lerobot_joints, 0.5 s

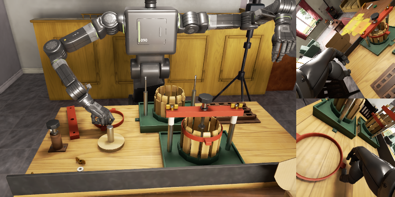R joints 40 63 -68 97 101 -47 -64, 372 -263 21, 0 0 -100, 20 98 0, 19, tips 17 23 107, 17 71 107, 6 44 74, -10 41 66, -22 39 60. L joints 137 88 -117 93 99 -73 -10, 419 505 371, 0 0 -100, -96 26 0, 19, tips 15 -29 125, 24 -64 126, 7 -64 126, -10 -40 66, -21 -39 60. Torso joints 376. Base. Camera 1340 -110 674, -88 7 -46, 7 100 0
{"right_j1.pos": 40.2, "right_j2.pos": 63.4, "right_j3.pos": -68.0, "right_j4.pos": 96.7, "right_j5.pos": 100.8, "right_j6.pos": -47.4, "right_j7.pos": -63.8, "right_grip.pos": 20, "right_thumb_x.pos": 16.6, "right_thumb_y.pos": 23.1, "right_thumb_z.pos": 106.7, "right_index_x.pos": 16.9, "right_index_y.pos": 70.8, "right_index_z.pos": 107.5, "right_middle_x.pos": 6.2, "right_middle_y.pos": 43.6, "right_middle_z.pos": 74.0, "right_ring_x.pos": -10.0, "right_ring_y.pos": 40.5, "right_ring_z.pos": 66.1, "right_little_x.pos": -21.5, "right_little_y.pos": 38.9, "right_little_z.pos": 60.0, "left_j1.pos": 136.9, "left_j2.pos": 88.4, "left_j3.pos": -116.9, "left_j4.pos": 93.1, "left_j5.pos": 98.9, "left_j6.pos": -73.2, "left_j7.pos": -10.3, "left_grip.pos": 20, "left_thumb_x.pos": 14.5, "left_thumb_y.pos": -29.4, "left_thumb_z.pos": 124.6, "left_index_x.pos": 23.7, "left_index_y.pos": -63.8, "left_index_z.pos": 125.8, "left_middle_x.pos": 6.6, "left_middle_y.pos": -64.0, "left_middle_z.pos": 125.9, "left_ring_x.pos": -9.6, "left_ring_y.pos": -39.8, "left_ring_z.pos": 65.7, "left_little_x.pos": -21.3, "left_little_y.pos": -39.0, "left_little_z.pos": 59.7, "t1.pos": 376.2, "forward.pos": 0.0, "left.pos": 0.0, "turn_left.pos": 0.0}

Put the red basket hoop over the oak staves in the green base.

{"right_j1.pos": 39.9, "right_j2.pos": 63.1, "right_j3.pos": -67.9, "right_j4.pos": 96.2, "right_j5.pos": 100.7, "right_j6.pos": -47.1, "right_j7.pos": -64.2, "right_grip.pos": 20, "right_thumb_x.pos": 16.7, "right_thumb_y.pos": 22.4, "right_thumb_z.pos": 106.3, "right_index_x.pos": 16.9, "right_index_y.pos": 71.0, "right_index_z.pos": 107.5, "right_middle_x.pos": 5.7, "right_middle_y.pos": 43.6, "right_middle_z.pos": 74.2, "right_ring_x.pos": -10.2, "right_ring_y.pos": 40.8, "right_ring_z.pos": 65.8, "right_little_x.pos": -20.9, "right_little_y.pos": 38.2, "right_little_z.pos": 59.6, "left_j1.pos": 136.9, "left_j2.pos": 88.4, "left_j3.pos": -116.9, "left_j4.pos": 93.1, "left_j5.pos": 98.9, "left_j6.pos": -73.1, "left_j7.pos": -10.3, "left_grip.pos": 20, "left_thumb_x.pos": 14.6, "left_thumb_y.pos": -29.3, "left_thumb_z.pos": 124.7, "left_index_x.pos": 23.7, "left_index_y.pos": -63.9, "left_index_z.pos": 125.8, "left_middle_x.pos": 6.6, "left_middle_y.pos": -64.0, "left_middle_z.pos": 125.9, "left_ring_x.pos": -9.6, "left_ring_y.pos": -39.7, "left_ring_z.pos": 65.7, "left_little_x.pos": -21.1, "left_little_y.pos": -39.0, "left_little_z.pos": 59.8, "t1.pos": 376.2, "forward.pos": 0.0, "left.pos": 0.0, "turn_left.pos": 0.0}
